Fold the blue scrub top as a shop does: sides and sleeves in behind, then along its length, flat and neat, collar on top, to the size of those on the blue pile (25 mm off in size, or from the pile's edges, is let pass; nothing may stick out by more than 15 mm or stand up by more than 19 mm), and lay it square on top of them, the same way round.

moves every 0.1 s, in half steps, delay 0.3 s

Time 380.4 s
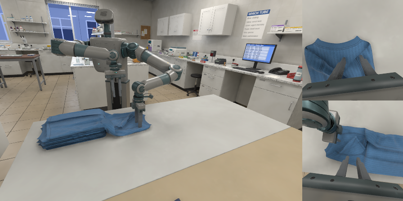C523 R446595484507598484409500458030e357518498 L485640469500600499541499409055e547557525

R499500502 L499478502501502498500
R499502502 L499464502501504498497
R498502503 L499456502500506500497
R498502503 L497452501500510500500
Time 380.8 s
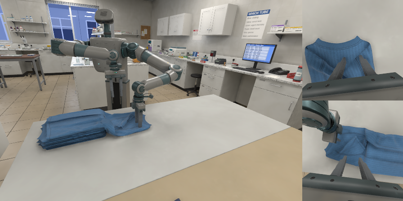C523 R446595484507598484409500458050e357518498 L485639468501600499541499409052e547557524

R498502503 L496454499502514501500
R498504503 L493456500503520502500
R498504503 L491458499503526502500
R498506503 L489458498503530502500
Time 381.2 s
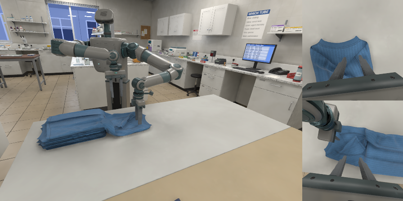C523 R446595485507599484409500458050e357518498 L485632468500600500536499407049e548554524

L488458497503534502500
R498506503 L485458494502536504500
R499504502 L481460492502538504500
R499506502 L478462493503538502500
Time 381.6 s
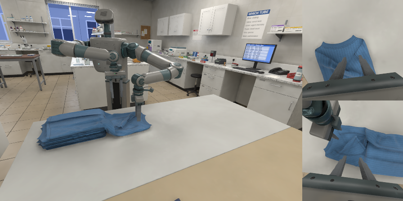C523 R446596485507599484409500458050e357519498 L483625468499600502521502402049e547552522

R499506502 L475462490503540502500
R498506503 L473464489503540502500
R498506503 L472464488502540504500
R498506503 L473466489502542504500
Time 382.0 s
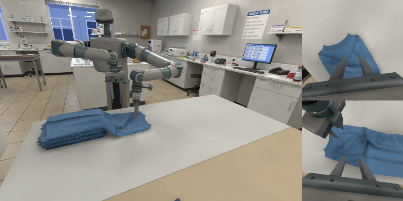C523 R446598485507599484409500458050e357520498 L480619466498600504499504400049e546551519

R498506503 L473468489504542505500
R498506503 L472470488504544505500
R498506503 L472474488504544505500
R496506502 L472474488501544506500
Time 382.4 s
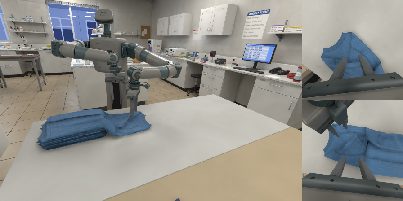C523 R446599485507599484409500458050e357521498 L476614464497600506476505403049e542550515

R498506503 L473476489500544507500
R498506503 L473476489500544507500e480492477
L473476489502544508500e480492477
R499504502500498500500 L472478488503542507500e476492474
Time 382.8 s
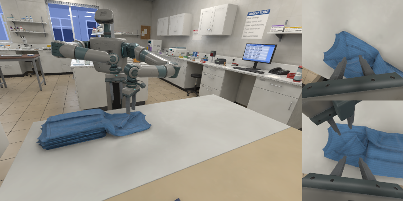C523 R446600485507599484409500458050e357521498 L472610462495600509452506412049e539549511

R499506502 L472480488501540506500
R499506502 L473482489501538506500
R498506503 L472486491501538506500
L474486492501534506500
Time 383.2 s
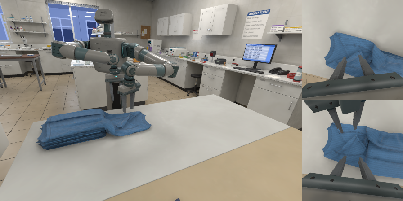C523 R446601485507599484410500457050e357522498 L468607459494599511432504426049e535548507

R498502503 L474488492501532506500
R499502502 L478488493501530506500
R499502502 L481490492499528504500
R499502502 L482492495499524504500
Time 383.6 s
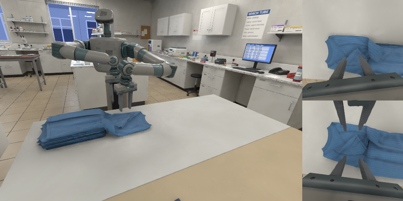C523 R446602485507599485410500457050e357523498 L463605457493599514419502442049e532548504

R498502503 L483494496501520503500
L489496498
hold
hold
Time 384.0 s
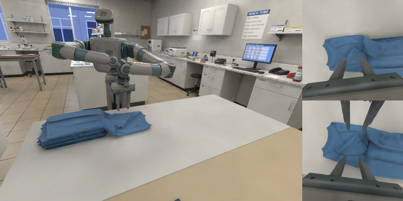C523 R446603485507599485410500457050e357523498 L461604456493599515411500454049e529548502

hold
L507504512497500501497
L519512522
L530522535497500501497
L540528541497500498500
